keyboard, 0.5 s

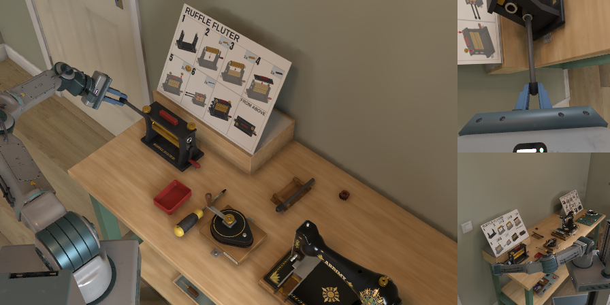R -354 1237 1311, 70 67 26, -48 71 -52, 17. Base. Camera 1305, 0 75 66, 100 0 0

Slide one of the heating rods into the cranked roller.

> d36 r1 s33 x17
